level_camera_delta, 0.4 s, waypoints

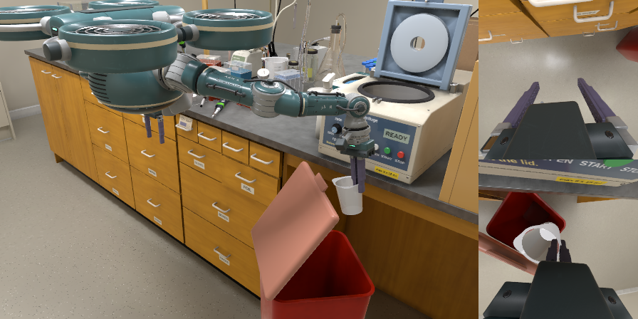R 327 545 919, 15 98 -11, 67 -18 -72, 4. L -351 653 1509, 0 100 0, 72 0 -69, 80. Camera 1460, 0 45 89, 100 0 0

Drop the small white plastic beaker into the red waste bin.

R500566500500500500496 L500566500
